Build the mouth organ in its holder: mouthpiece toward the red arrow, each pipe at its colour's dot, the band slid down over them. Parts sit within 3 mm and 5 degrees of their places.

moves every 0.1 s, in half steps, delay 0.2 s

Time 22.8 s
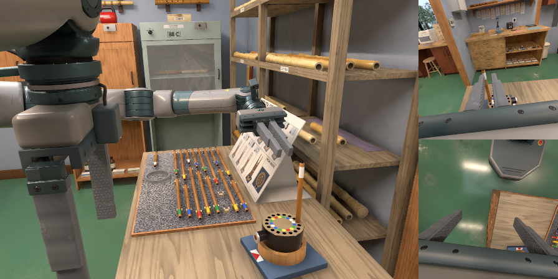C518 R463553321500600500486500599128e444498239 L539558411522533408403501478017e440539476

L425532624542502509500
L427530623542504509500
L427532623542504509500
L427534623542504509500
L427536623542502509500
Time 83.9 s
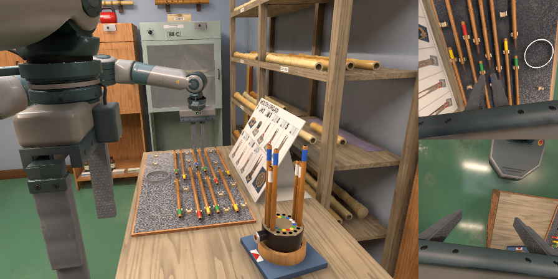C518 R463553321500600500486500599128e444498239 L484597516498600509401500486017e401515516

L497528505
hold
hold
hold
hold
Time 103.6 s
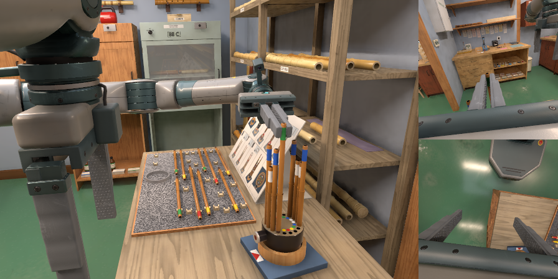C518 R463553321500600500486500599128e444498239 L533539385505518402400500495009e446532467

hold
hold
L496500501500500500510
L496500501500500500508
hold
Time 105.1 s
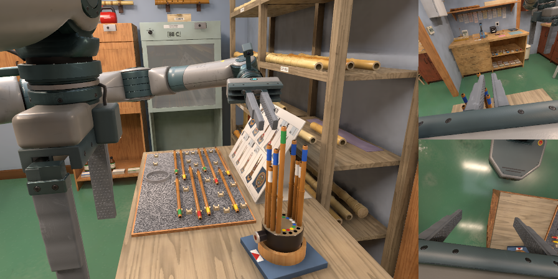C518 R463553321500600500486500599128e444498239 L525537393506537407400500493017e440523477

L431556548550498506500
L431558550549500504500
L431560550550500506500
L433564550550500506500
L433568550548498506500
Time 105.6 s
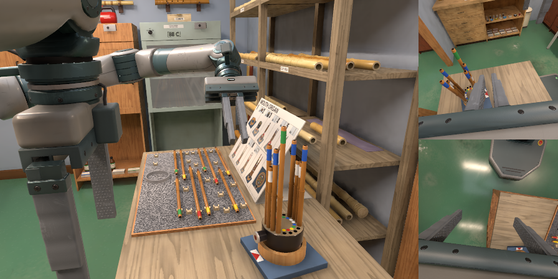C518 R463553321500600500486500599128e444498239 L511549403506567426400499491017e431510489

L433572550548498506500e481454507
L432574552550498506500
L432578552550498506500
L432582552550498506500
L432584552550498506500
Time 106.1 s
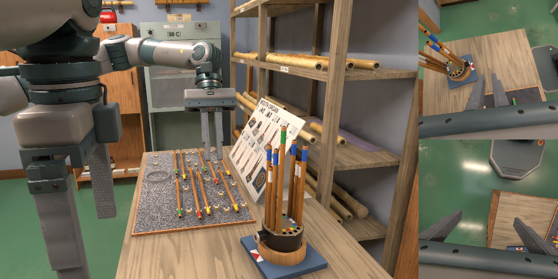C518 R463553321500600500486500599128e445498239 L498565414504589455401499489017e425500493

L432588552550500506500
L432590552550500506500e516476471
L432592552550498506500e522480464
L433592551547498504500e530488459
L437596549545498505500e537516464
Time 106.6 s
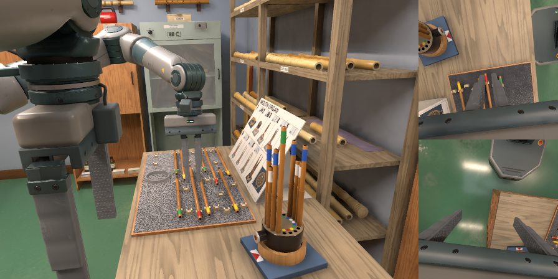C518 R463553321500600500486500599128e445498239 L483584425500599490401499488017e425493491

L450592541535498504500e537544476
L468582526523500502500e532554485
L486558512
L492532503
hold
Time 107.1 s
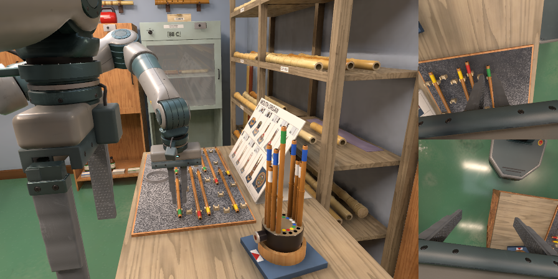C518 R463553321500600500486500599128e445498239 L473604434498599516401500486017e431497485

L498500498500500500500
hold
hold
hold
hold
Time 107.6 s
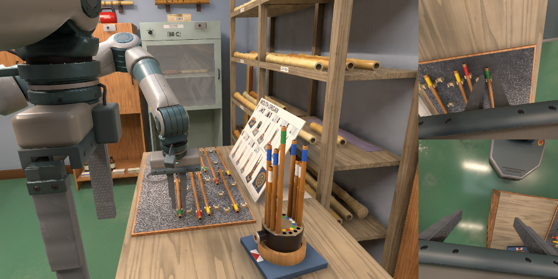C518 R463553321500600500486500599128e445498239 L473607434498598517401500486017e432499484

hold
L500498500
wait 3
L498516500500500500497
L498532500
L496542501
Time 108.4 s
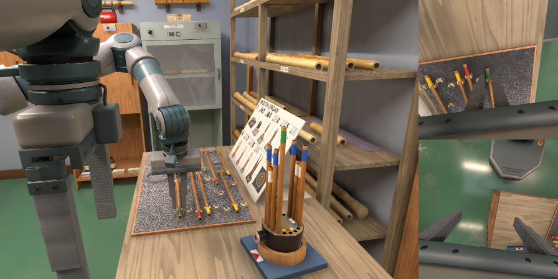C518 R463553321500600500486500599128e445498239 L473607434498598517401500486017e432499484

L498540500
L498526500
hold
hold
hold
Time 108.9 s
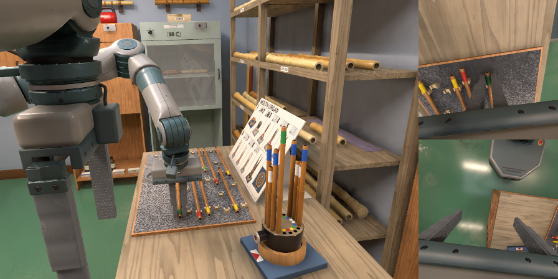C518 R463553321500600500486500599128e445498239 L473614434497598517401500486014e434504484

L498498500500500500486
hold
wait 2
L498494500
L500474498498500498500
L506448497494500499500
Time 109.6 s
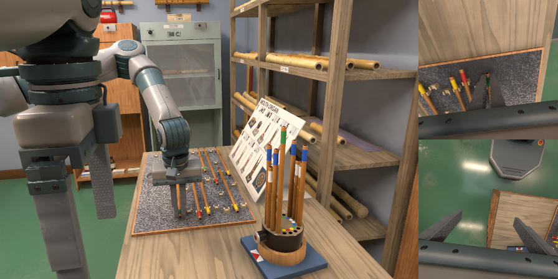C518 R463553321500600500486500599128e445498239 L473615434497598517401500486009e434505484

L520416489483498497500e472466525
L533392480471498495500e459464537
L548378470462498492500e455470544
L551374467456498491500e455480544
L555372467454498491500
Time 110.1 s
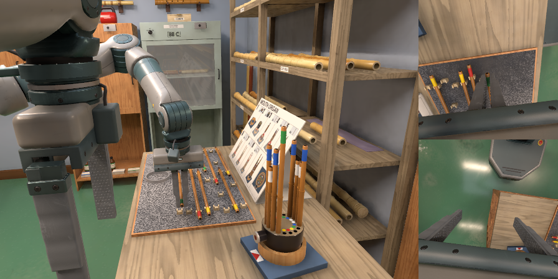C518 R463553321500600500486500599128e445498239 L476603432499600509401500486009e430499488

L557372466452498490500
L557374466452498490500
L557378466452498490500
L557380466452498490500
L557384464452498490500e497516509
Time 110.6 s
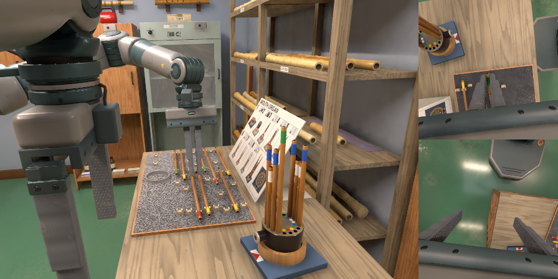C518 R463553321500600500486500599128e445498239 L488575425505597476401501484009e421497497

L557390466452498490500
L557396466454498489500
L558402468454498489500
L556410469452498490500
L556420469452498490500
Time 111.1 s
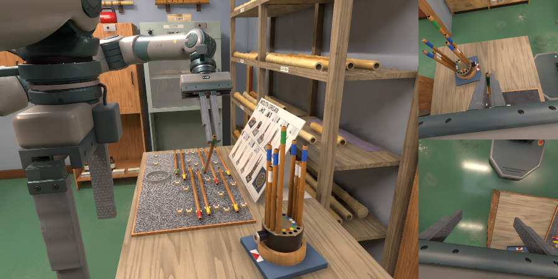C518 R463553321500600500486500599128e445498239 L501551417512582444402502482009e419500499

L556432471452496490500
L556442471452496490500
L556452471452496492500
L556462472452498490500
L558470470452498490500e538572469
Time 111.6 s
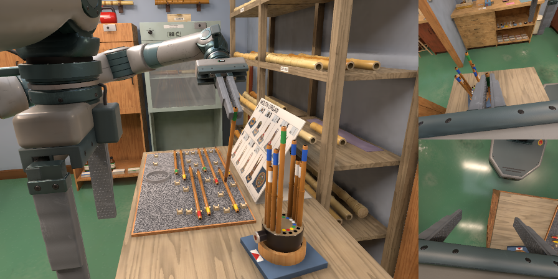C518 R463553321500600500486500599128e445498239 L513534411518556419402502480009e423510498

L562478468454498489500
L563484463458498491500
L563490453471498495500
L564496445483498497500
L561498441
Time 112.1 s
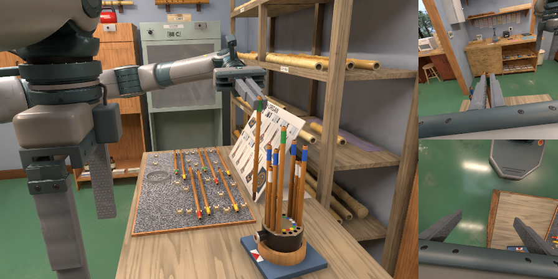C518 R463553321500600500486500599128e444498239 L526528404521525405402501478009e431524491

L560500444
L555500450500498500500
L548502460
L536510472
L523516482
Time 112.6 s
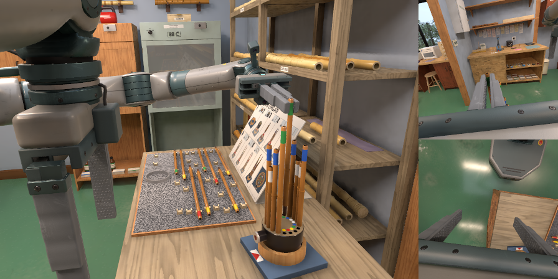C518 R463553321500600500486500599128e444498239 L540528393522517404402500478009e442527474

hold
L502506498
L498500500
hold
hold
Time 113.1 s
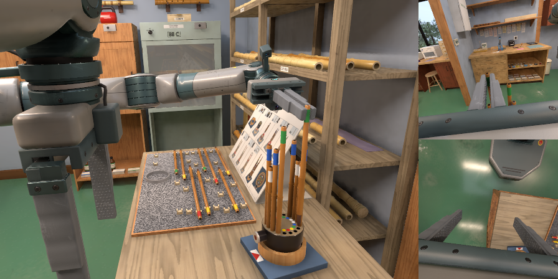C518 R463553321500600500486500599128e444498239 L546531388522517404403500477009e446527466

hold
hold
L494498501
hold
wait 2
L496504501
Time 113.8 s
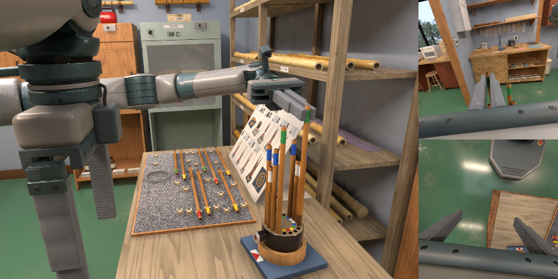C518 R463553321500600500486500599128e444498239 L546531388522518404403500477009e446527466

L496510501
L496514501
L496516501
L496520501
L496526501
L496532501
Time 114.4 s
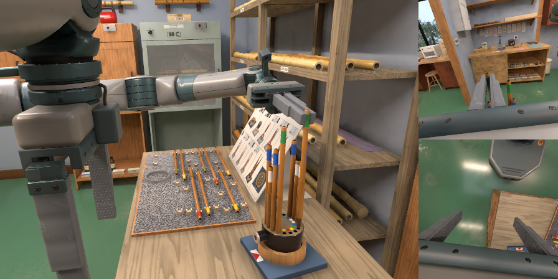C518 R463553321500600500486500599128e444498239 L546533388522518404403500477009e446529466

L496536501
L496526501
hold
hold
hold
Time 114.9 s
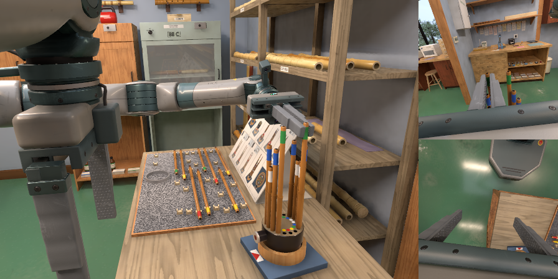C518 R463553321500600500486500599128e444498239 L546540388522517404403500477009e446533466

hold
L498500500500500500510
L498500500500500500508
L496494501
L493474507
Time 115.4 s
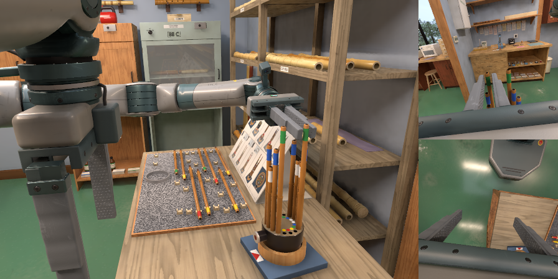C518 R463553321500600500486500599128e444498239 L546541388522518404403500477019e446533466

L489456518502500500500
L477460546512500502500
Re502500502 L462478575525502504500e477444546
L450506602536502508500e467438560
L442526615542502509500
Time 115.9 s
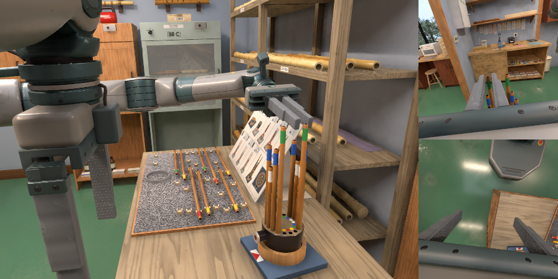C518 R463553321500600500486500599128e444498239 L544535393522521405403500477017e445530468

L439542622546502509500
L439548624548502508500
L437552624548502510500
L437552624548504510500
L437556624546504511500
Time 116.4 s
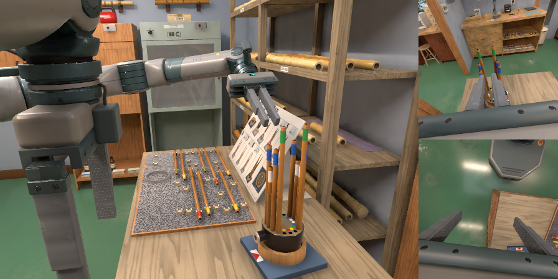C518 R463553321500600500486500599128e444498239 L533542418519551416402502479017e436518484

L439560624546504511500e465468532
L439564624546502511500e465470532
L439564624548502510500e466474530
L439566622546502509500e468480530
L441568621546504509500
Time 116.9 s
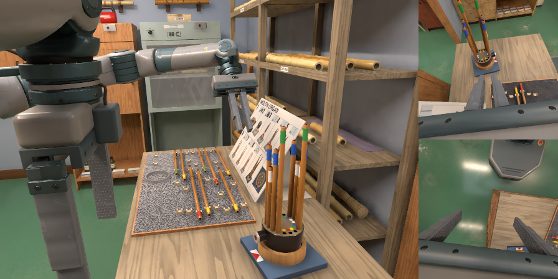C518 R463553321500600500486500599128e444498239 L520556445514577438402502481017e427511494

L443572619546504509500
L443572619544502509500
L442574617544502509500
L444576617544502509500
L444578613542502509500e481502517
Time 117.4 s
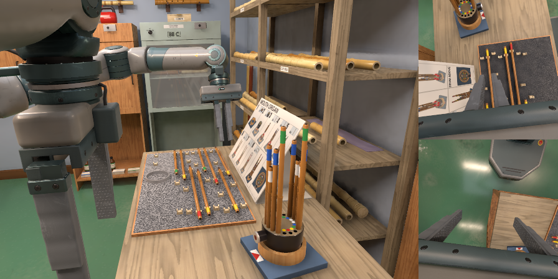C518 R463553321500600500486500599128e444498239 L508571471508594467401502483017e419508502

L445578610542502509500
L446578612542502509500
L447578610542502507500
L450580603540502508500
L454582593535500506500
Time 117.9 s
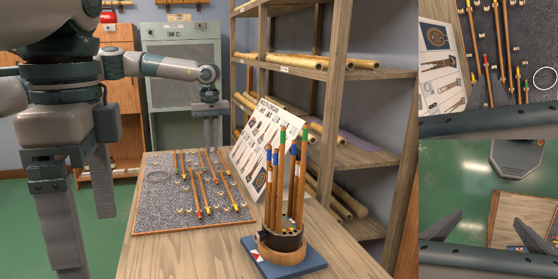C518 R463553321500600500486500599128e444498239 L497589496501600498401501486017e412508507

L470576564523500504500
L483566533512500502500
L492540511
L496518501
hold
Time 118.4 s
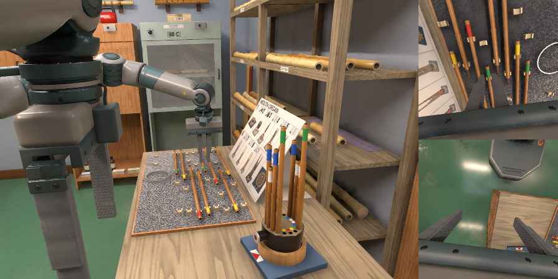C518 R463553321500600500486500599128e444498239 L490605511498599517401500486017e410514510

L498498498
hold
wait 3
L501496496
hold
hold
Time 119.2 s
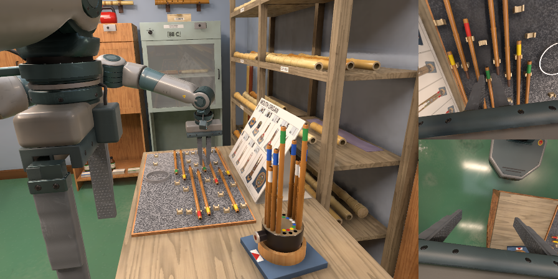C518 R463553321500600500486500599128e444498239 L490607511498599517401500486017e410515510

hold
L498510498
L498520498
L498530498
L498530498
L498528498e511508492
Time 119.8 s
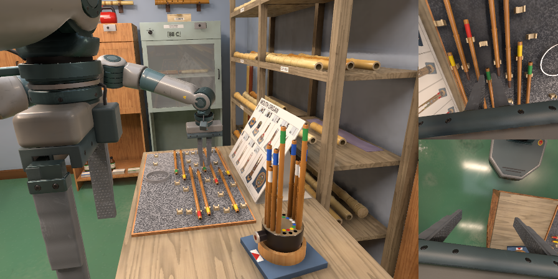C518 R463553321500600500486500599128e444498239 L490608511498599517401500486017e411516510

L498524498e513508492
L498514498
hold
L498500498
hold
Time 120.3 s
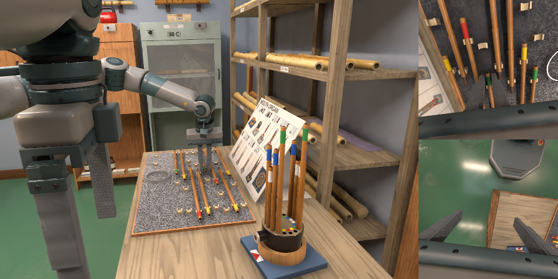C518 R463553321500600500486500599128e444498239 L490614511498599517401500486017e412518509

hold
L498498500500500500483
hold
hold
hold
L499484496
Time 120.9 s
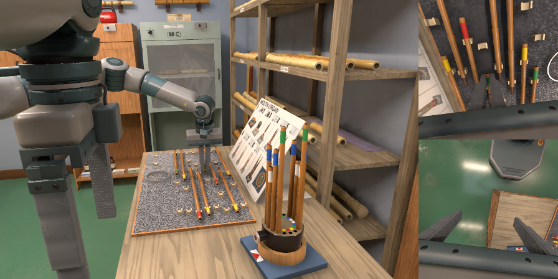C518 R463553321500600500486500599128e444498239 L490615511498599517401500486009e412518509

L501464492498500500500
L506436477492500499500
L514414451482502499500
L523400429473502496500
L528394414467502495500
L529394408463502496500
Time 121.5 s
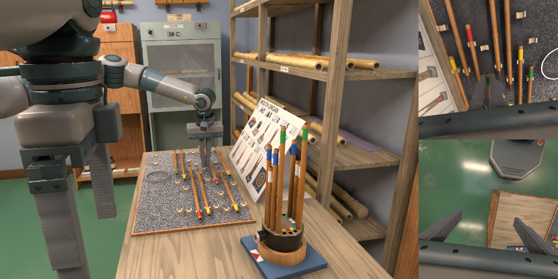C518 R463553321500600500486500599128e444498239 L492606507498599513401500486009e411515509

L531394406461502496500
L531396404461502496500
L530394402461502496500e524478476
L530396402461502496500e528480473
L532396399459502497500e528486471
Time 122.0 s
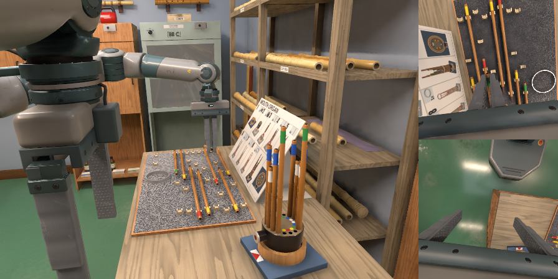C518 R463553321500600500486500599128e444498239 L498584488501599486401499488009e413509507

L534396399459502495500e534490470
L534398397457502495500
L534400397457502495500
L533402395457502495500
L535406391455502495500
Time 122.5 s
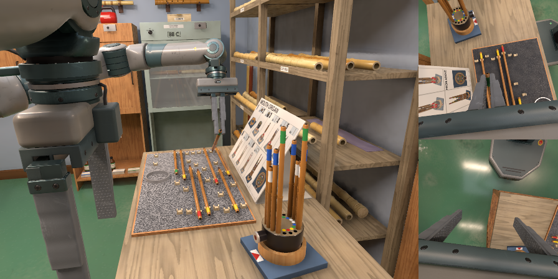C518 R463553321500600500486500599128e444498239 L505562467503590457401499490009e418505502

L534410389455502495500
L536416389453502496500
L536424389452502494500
L537434391452500494500e539528463
L535444391452500494500e541532463
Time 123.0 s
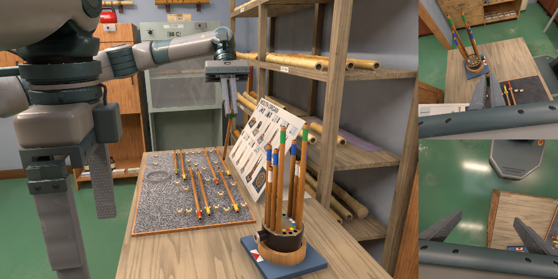C518 R463553321500600500486500599128e444498239 L513542443504572430400498492009e426507495

L535452391453502496500
L535462393453502496500
L537470393453502496500
L536478397452500494500
L533484405459500495500
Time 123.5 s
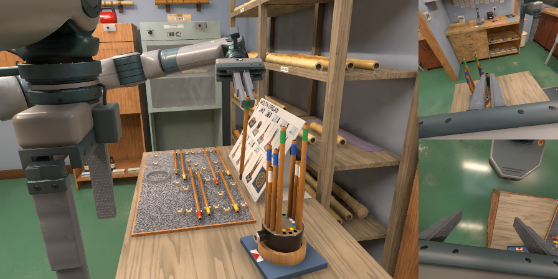C518 R463553321500600500486500599128e444498239 L521530420505543410400499494009e434514487

L527492417471500497500
L520502436484500499500
L511514458
L506518477
hold
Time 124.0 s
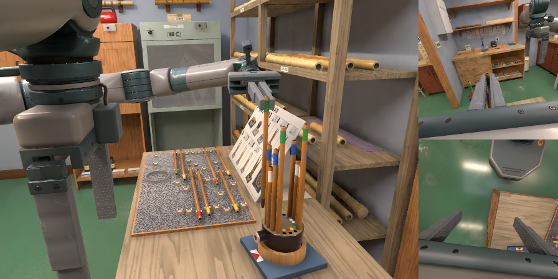C518 R463553321500600500486500599128e444498239 L528528400505518402400500495009e441525477

L497504496
hold
hold
hold
hold
hold
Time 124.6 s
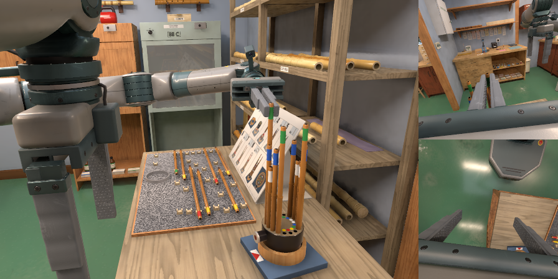C518 R463553321500600500486500599128e444498239 L529531397505517402400500495009e442527476

L496498501
L494498503
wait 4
L498504498
L500510498
L500516500
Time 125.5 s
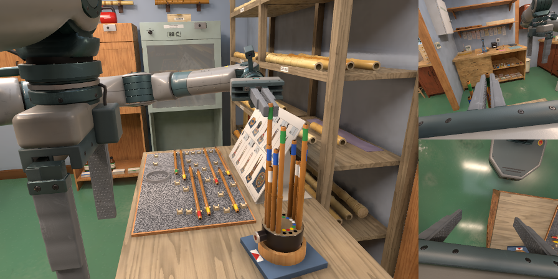C518 R463553321500600500486500599128e444498239 L529531397505517402400500495009e441527476

L498518500
L496520501
L496524501
L496532501
L498536500e501516492
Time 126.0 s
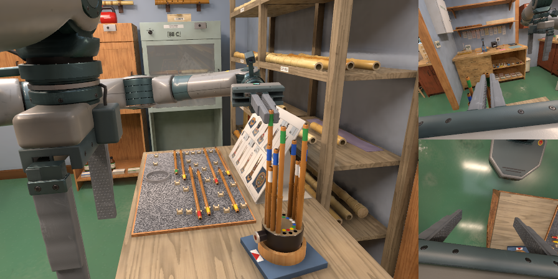C518 R463553321500600500486500599128e444498239 L530535397505517402400500495009e442529476

L498528500
hold
L496502499
hold
hold
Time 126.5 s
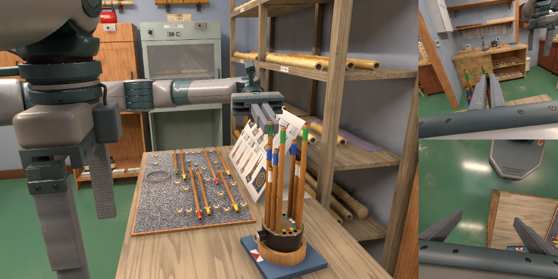C518 R463553321500600500486500599128e444498239 L530540397505517402400500495009e441532476

hold
L498500500500500500510
L496500501500500500508
hold
L496496499
L496484503
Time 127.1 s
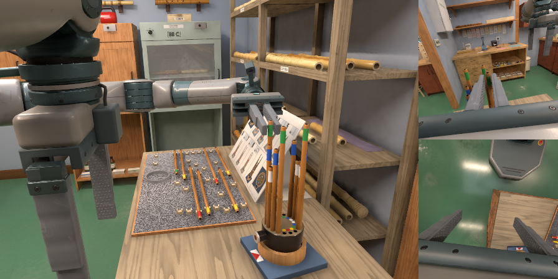C518 R463553321500600500486500599128e444498239 L530541397505517402400500495017e441532476

L495464509
L486458529506500501500
L468468554518498501500
L448492579531498503500
L435516598541498503500
